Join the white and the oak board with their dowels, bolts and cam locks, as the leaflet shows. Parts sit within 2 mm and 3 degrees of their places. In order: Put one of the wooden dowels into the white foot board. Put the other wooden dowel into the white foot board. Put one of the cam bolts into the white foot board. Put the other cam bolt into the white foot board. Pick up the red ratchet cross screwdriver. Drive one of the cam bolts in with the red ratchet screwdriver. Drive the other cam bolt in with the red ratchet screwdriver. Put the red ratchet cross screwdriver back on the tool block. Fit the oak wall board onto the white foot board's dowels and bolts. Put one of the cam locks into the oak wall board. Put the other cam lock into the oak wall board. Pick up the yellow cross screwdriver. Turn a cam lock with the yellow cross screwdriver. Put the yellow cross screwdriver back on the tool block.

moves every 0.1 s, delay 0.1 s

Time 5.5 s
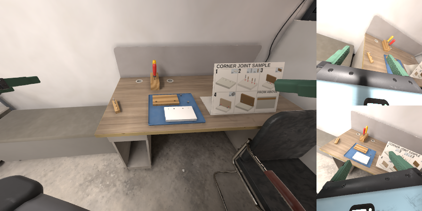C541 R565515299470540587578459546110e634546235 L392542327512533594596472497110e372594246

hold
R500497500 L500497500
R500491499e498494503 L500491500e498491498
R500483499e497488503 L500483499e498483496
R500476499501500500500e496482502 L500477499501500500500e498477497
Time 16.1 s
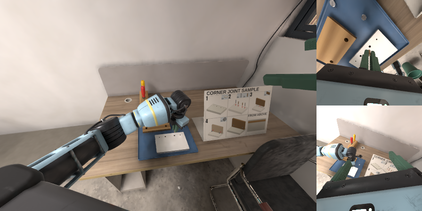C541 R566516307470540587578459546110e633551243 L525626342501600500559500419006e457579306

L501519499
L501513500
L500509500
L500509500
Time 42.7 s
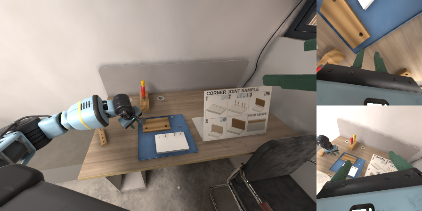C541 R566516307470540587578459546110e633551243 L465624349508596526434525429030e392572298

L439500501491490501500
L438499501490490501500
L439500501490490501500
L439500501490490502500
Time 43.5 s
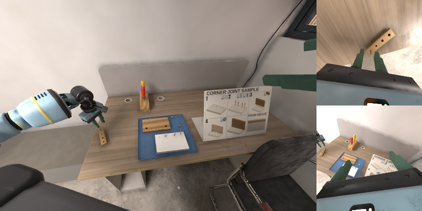C541 R566516307470540587578459546110e633551243 L413624350501600502458502409030e373563283

L496508500
L499502500500499500500
hold
hold
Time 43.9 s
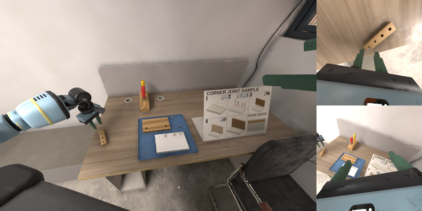C541 R566516307470540587578459546110e633551243 L410627350500600500460500408030e373563283

hold
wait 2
L500509501500500500489
L500517502
L500518501500500501500
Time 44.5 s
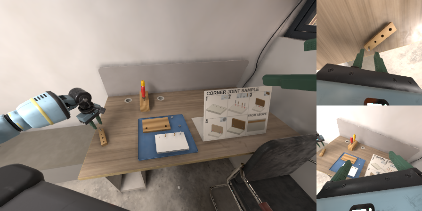C541 R566516307470540587578458546110e633551243 L410628350500600500460500408024e373564283

L499516501
L500515500
L500513500
L500508500
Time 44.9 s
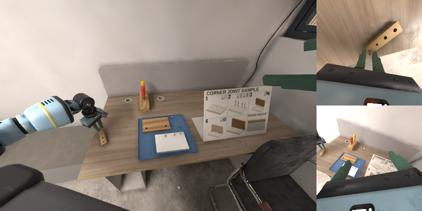C541 R566516307470540587578459546110e633551243 L410636350500600500460500408019e374567283

hold
hold
L500499500500500500481
hold
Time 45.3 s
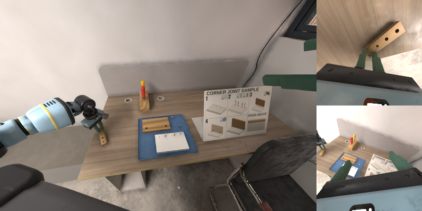C541 R566516307470540587578459546110e633551243 L410638350500600500460500408019e375567283

hold
hold
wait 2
L500489500
L501477500500501500500
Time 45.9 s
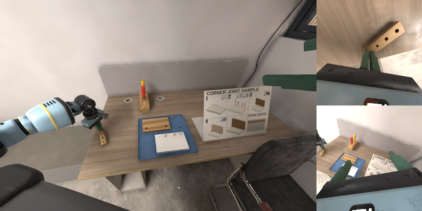C541 R566516307470540587578459546110e633551243 L410638350500600500460500408005e375567283

L508473499502502500500
L518477498504504499500
L533485498507508499500
L548493497510512499500
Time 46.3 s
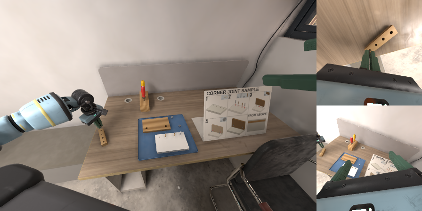C541 R566516307470540587578459546110e633551243 L414628350500600503457503410005e373564283

L557498496511514500500e510506510
L559498496512514500500
L559497495510514500500
L559497494507514501500
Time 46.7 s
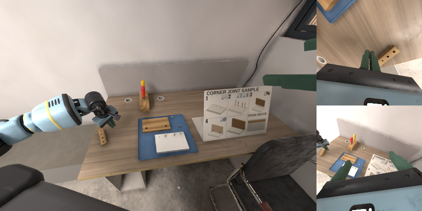C541 R566516307470540587578459546110e633551243 L437625348503598520440517422005e377567287

L560498494503514503500
L559498493500514504500
L558498492496514504500
L557498490493513504500
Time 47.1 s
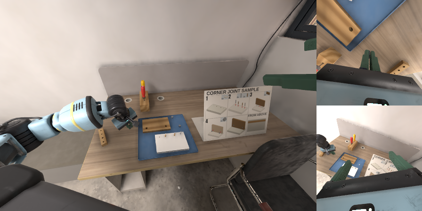C541 R566516307470540587578459546110e633551243 L464624346504597524424519438005e392572297

L558498490491513504500
L558498489489514504500
L552499490489513503500
L544500491490511502500
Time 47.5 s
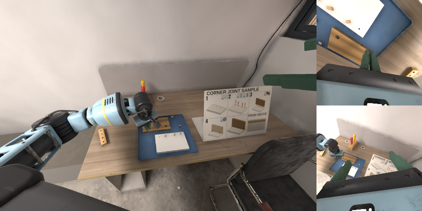C541 R566516307470540587578458546110e633551243 L489623341502599510412506453005e416574308

L528506494494507501500
L513511498498503500500
L504509500499501500500
hold
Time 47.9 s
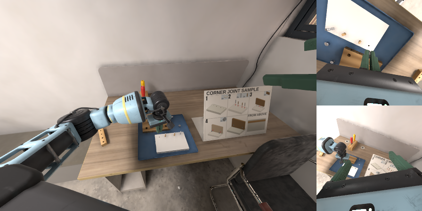C541 R566516307470540587578459546110e633551243 L502626339500600500407500463005e430574310

hold
hold
hold
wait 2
L500511500
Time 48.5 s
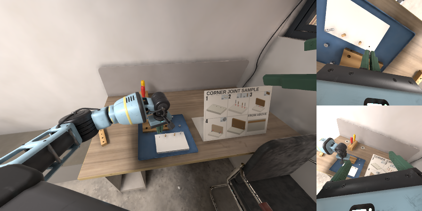C541 R566516307470540587578459546110e633551243 L503626339500600500407500464005e431574310

L500521500
L500520500
L500513501501500500500
L500510500
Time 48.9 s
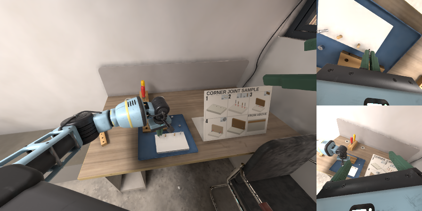C541 R566516307470540587578459546110e633551243 L503633339500600500407500463005e431577309

L500508499500504500500
L500505500500524500500
L500503500500544500500
L500503500500553501500
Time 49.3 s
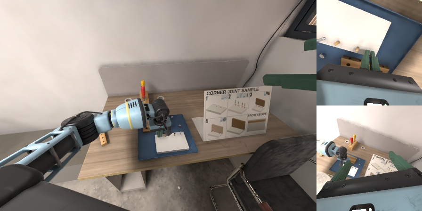C541 R566516307470540587578458546110e633551243 L503636339500600501401500487005e431577309

L500503500500556501500
L500503500499556501500
L500502500499552501500
L500502500500533501500
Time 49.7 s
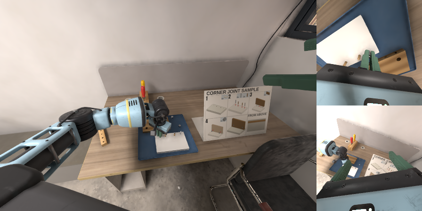C541 R566516307470540587578459546110e633551243 L503636339500600500423500564005e431573311

hold
L500502500500502500500
hold
hold
L500500500
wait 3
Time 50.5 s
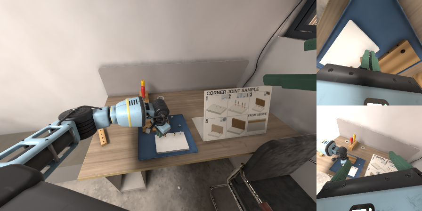C541 R566516307470540587578459546110e633551243 L503636339500600500437500577005e431572311

L500500500500500500515
hold
hold
hold
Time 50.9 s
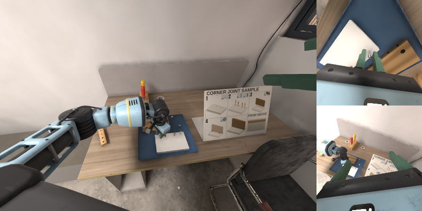C541 R566516307470540587578459546110e633551243 L503636339500600500437500577020e431572311

L500496500
L500487500
L498477501501500499500
L495472505504499498500
L489471512509498496500
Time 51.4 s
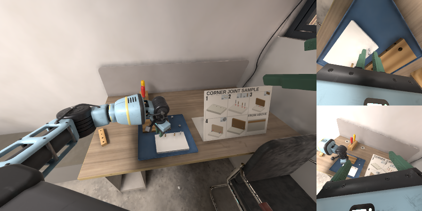C541 R566516307470540587578459546110e633551243 L502630339501600501437499577020e429569312

L480474520516497492500
L475478525519496490500
L479483521517496491500
L487488513511497494500
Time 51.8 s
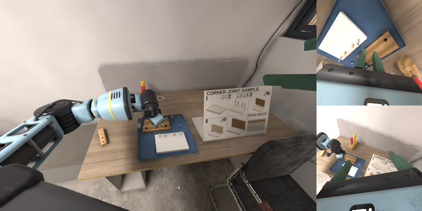C541 R566516307470540587578459546110e633551243 L495619347510597522433490573020e415564311

L494495506505499497500
hold
hold
hold
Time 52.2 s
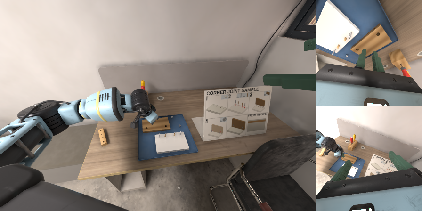C541 R566516307470540587578459546110e633551243 L491616350515593533430487570020e409564309

L500500500 B501501498
B504505491
B508512479
B514519467
B518525458
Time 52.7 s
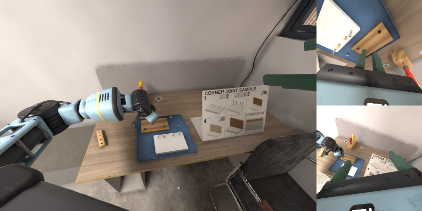C541 R566516307470540587578459546110e632551244 L491616350515593533430486570020e408564309

B521529451
B523531446
B524531445
B524530446
